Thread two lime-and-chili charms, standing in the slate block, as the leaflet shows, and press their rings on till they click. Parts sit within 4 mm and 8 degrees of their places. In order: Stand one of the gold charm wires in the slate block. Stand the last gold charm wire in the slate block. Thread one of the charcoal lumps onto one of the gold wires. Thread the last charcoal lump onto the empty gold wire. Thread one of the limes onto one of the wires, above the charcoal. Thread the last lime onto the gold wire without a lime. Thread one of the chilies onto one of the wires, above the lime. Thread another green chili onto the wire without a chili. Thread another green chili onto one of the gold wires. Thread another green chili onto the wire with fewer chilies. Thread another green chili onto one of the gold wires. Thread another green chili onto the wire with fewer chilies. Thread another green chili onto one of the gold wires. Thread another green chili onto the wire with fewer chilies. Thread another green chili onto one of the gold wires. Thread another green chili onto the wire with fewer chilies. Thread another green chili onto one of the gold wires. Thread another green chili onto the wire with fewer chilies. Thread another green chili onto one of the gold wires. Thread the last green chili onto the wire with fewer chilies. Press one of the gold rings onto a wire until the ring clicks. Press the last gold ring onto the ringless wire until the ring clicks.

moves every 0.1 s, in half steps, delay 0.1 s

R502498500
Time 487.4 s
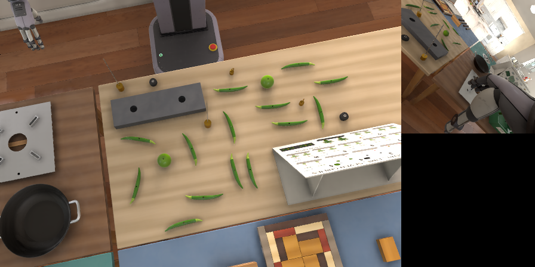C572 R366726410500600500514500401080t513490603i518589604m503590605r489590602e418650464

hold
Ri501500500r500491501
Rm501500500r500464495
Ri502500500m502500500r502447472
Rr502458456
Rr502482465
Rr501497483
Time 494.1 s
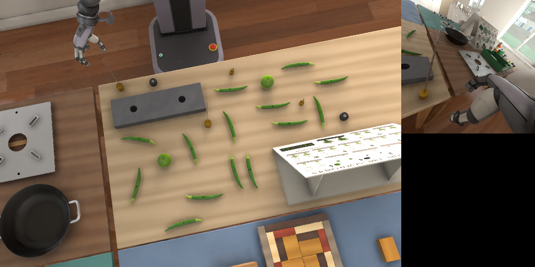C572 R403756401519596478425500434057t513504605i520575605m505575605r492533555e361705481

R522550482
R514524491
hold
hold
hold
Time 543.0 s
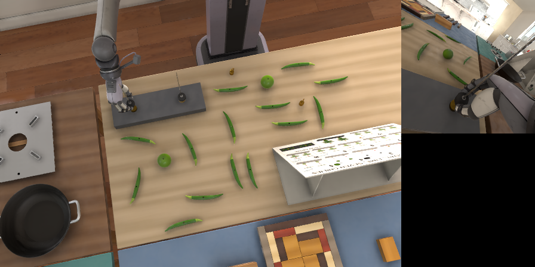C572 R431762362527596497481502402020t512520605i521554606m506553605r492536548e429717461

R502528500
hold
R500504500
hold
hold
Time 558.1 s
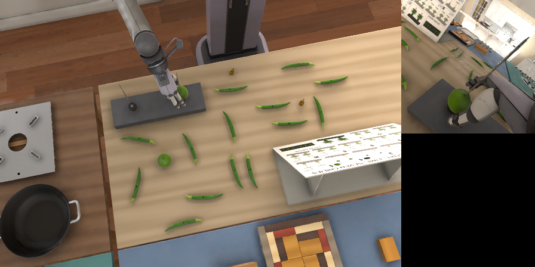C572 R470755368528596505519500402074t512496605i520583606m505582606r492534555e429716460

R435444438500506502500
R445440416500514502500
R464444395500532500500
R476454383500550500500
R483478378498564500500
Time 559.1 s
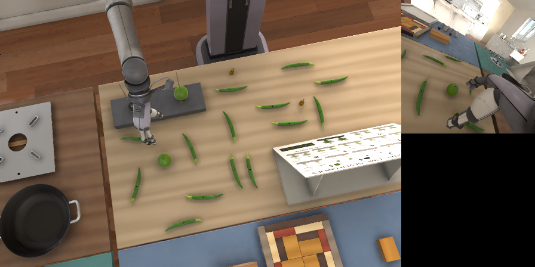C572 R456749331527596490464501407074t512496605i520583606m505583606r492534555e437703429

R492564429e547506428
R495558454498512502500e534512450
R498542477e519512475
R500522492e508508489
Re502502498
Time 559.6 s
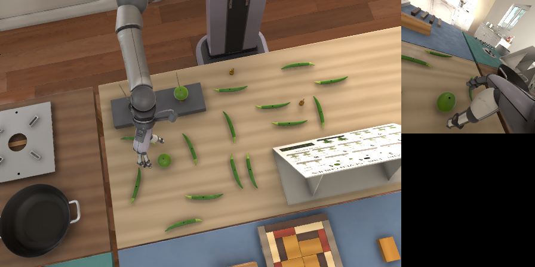C572 R454760319525596486452500413074t512496605i520583606m505583606r492534555e444704420

hold
hold
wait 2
R511506496t500504500i500497500m500496500
R520514492
R527526487500498500500t500504500i500497500m500496500
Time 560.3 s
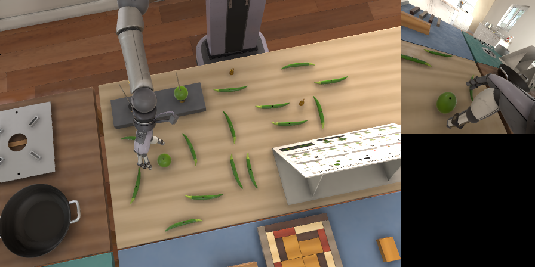C572 R454761319525596485451500413070t513498605i520581606m505581605r492534555e445704419

R529536485t500504500i500497500m500495500
R525544489t500504500
R518546493t500504500i500498500m500495500
R511540498t500504500i500498500m500495500
R504530499t500504500i500498500m500495500
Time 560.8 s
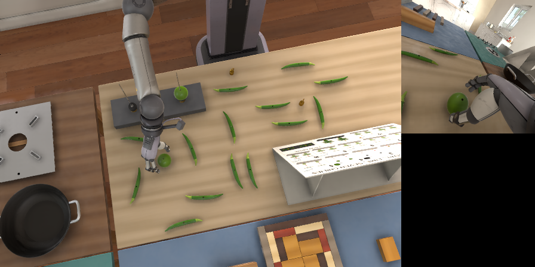C572 R459770316525596486452500412058t513504605i520577606m505573606r492534555e448707415

R502518500t500504500i500498500m501495500
Rt500503500i500498500m501495500
R502502502t500504500i500498500m500495500
Ri500498500m500495500
Rt500504500i500498500m500494500
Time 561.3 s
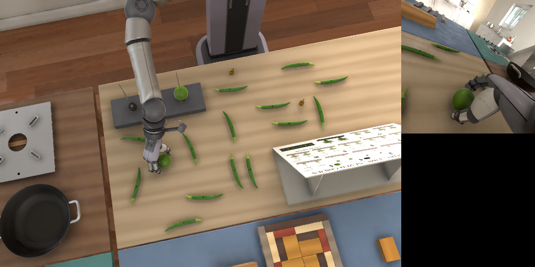C572 R459772316525596486452500412048t513509605i520574606m505566606r492534555e449707414

Rt500504500i500498500m500494500
Rt500499500i500498500m500500499
Ri500497499
hold
Ri500496500
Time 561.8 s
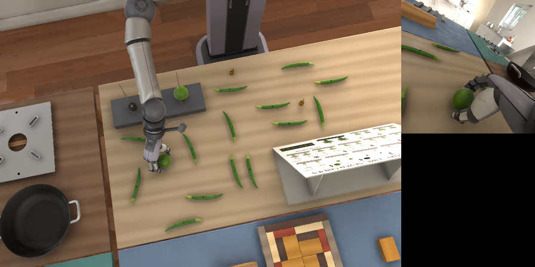C572 R459773316525596486452500412045t513509605i520569605m505565605r492534555e449707414

Ri500495500
Ri500495500
Ri500495500
Ri500495500
Ri500495500
R502496502t500501500i501500500
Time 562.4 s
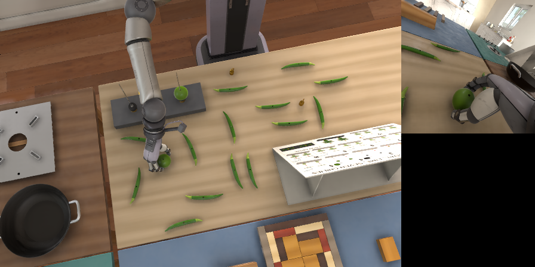C572 R459773316525596486452500412042t513508605i520562605m505564605r492534555e449707414

Rt500507500i500499500m500498500r500500499
Rt501512499i499497499m500495499r500500497
Rt501513499i499494499m500495499
Rm500495499r500500498
Rt501513498i499491498m500492498r500500498
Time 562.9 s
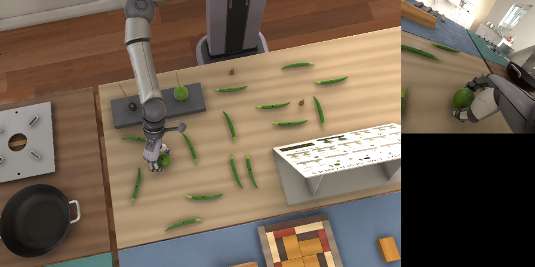C572 R459772316525596486452500412038t513512605i520562605m505563605r492534552e449707414

Rr500500498
R499488506i499491499r500500498
R496470509m499494499r500500498
R487444522
R478420537500498500500i500493498m500494499r500501498
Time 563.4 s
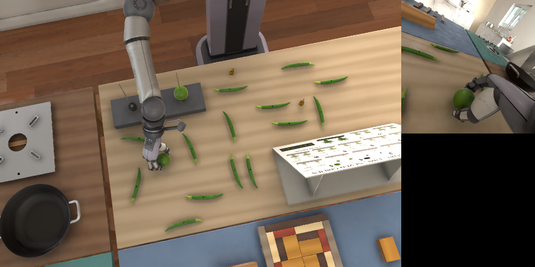C572 R458769317525596486452500412037t513512604i520561606m505562605r492534549e447706416

R467402553500496498500
R461392564500492498500
R455390571500488498500
R453390574500484500500r500501499
R452392578502482500500
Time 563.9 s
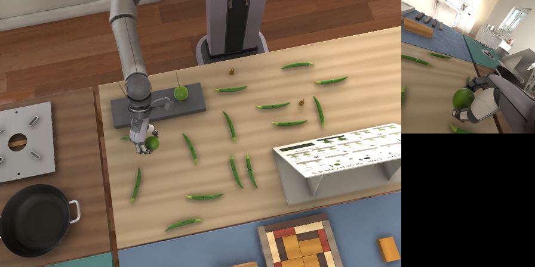C572 R450749328527595487457500410036t513512604i520560605m506561605r492535548e437703430

R450392578502480500500
R450392578502480500500
R448390575500478500500
R446392575500478500500
R444398579500478500500
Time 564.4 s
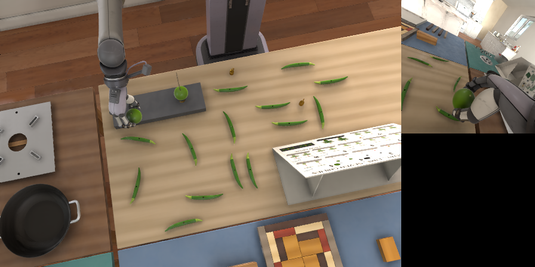C572 R439726345528596491470500404036t513512604i520560605m506562605r492536547e432705443

R440408584502480498500
R439420590502484498500
R442434586502486500500
R452450576
R467466555500494500500
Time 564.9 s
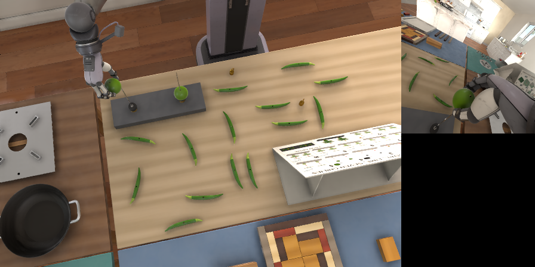C572 R428713359529596494479500402036t513512604i520560605m506562605r492536547e430709449

R481480533
hold
hold
hold
hold
hold
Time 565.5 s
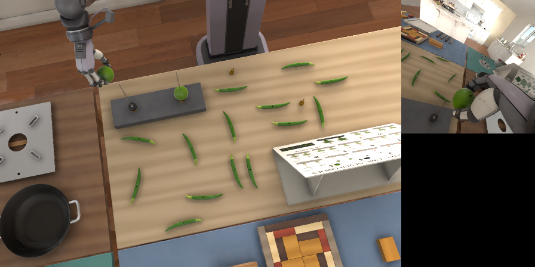C572 R426711363529595494481500402036t513512604i520560605m506562605r492536547e430710450

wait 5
R502500498
hold
hold
Rt502513498i498493499m500494498
hold
hold
R515502499501500504500
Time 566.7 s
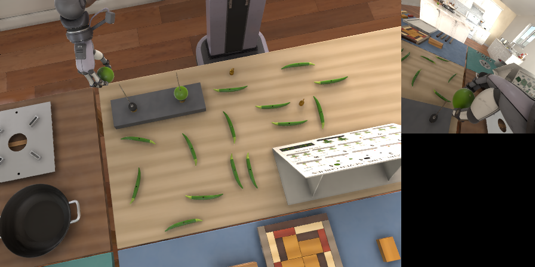C572 R426711363529595494481500402037t514512604i519561605m506561605r492536547e430710450

R525506497501500506500
R534510494502500509500
R536510495502500509500
R532512494502498509500
R523512496
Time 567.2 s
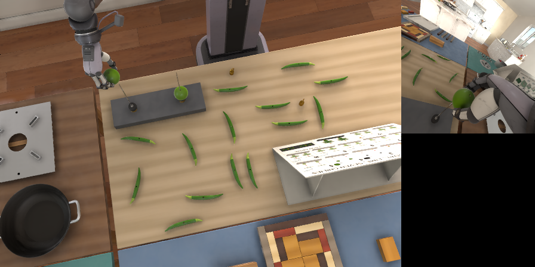C572 R431713362524597495481500402037t514512604i519561605m506561605r492536547e430710451

R515514497
R508514500
R504514501
R504516501
R502522500
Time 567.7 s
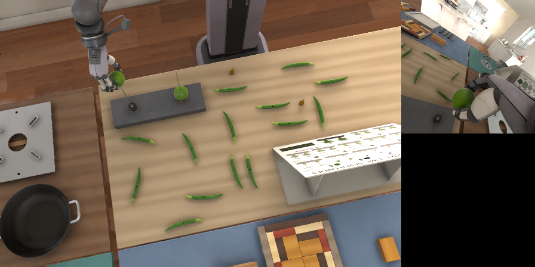C572 R432716362523597496481500402037t514512604i519561605m506561605r492536547e429711451

R502534500
R502554500
R502574500t500513499e496516530
R502596500e498520532
R502610502
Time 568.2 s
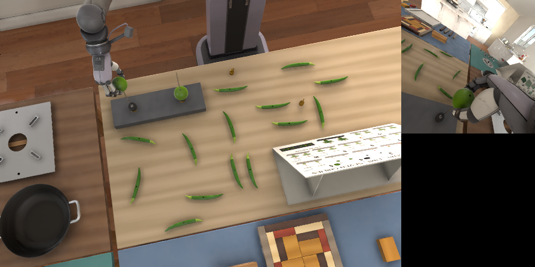C572 R432728362523597496481501402037t513511605i519561605m506561605r492536547e429714455

R502616502
R502620502
R502614502
R502602502
R502578502
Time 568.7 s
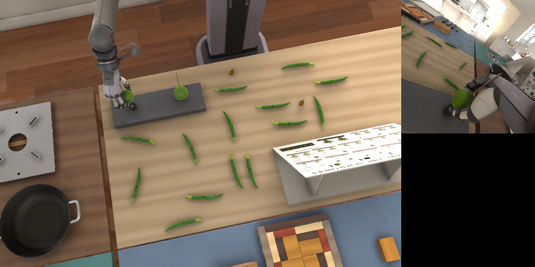C572 R432750362523597496481500402037t513511605i519561605m506561605r492536547e429718461

R502556502
R502532500
R502516500
hold
hold
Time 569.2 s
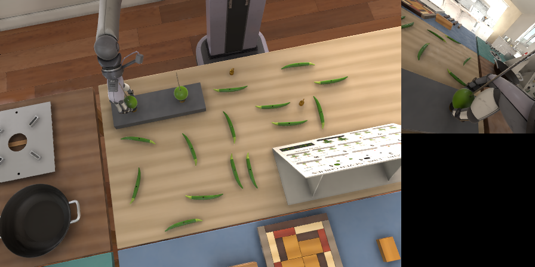C572 R432758362523597496481500402037t513511605i519561605m506561605r492536547e429719462

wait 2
R502496500t500507499i500497499m500497499
R502494500t501500500i500499500m500499500
Rt500498500i500501500m500501500
Rt500498500i500503500m500503500
Rt500497500i500504500m500504500
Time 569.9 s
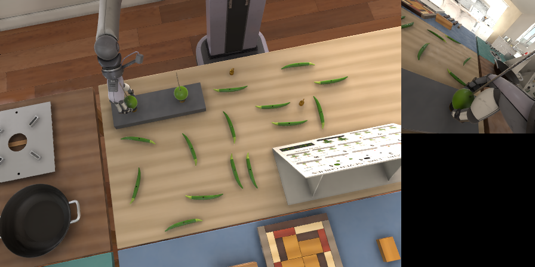C572 R432758362523597496481500402041t513509605i520562605m506563605r492536547e429719462

Rt500493500i500511500m500510500r500499502
Rt500495500i500510500m500509500r500499504
Rt500498500r500499504
R500498500t500502500i500501500m500501500r500499505
R483490503r500499504
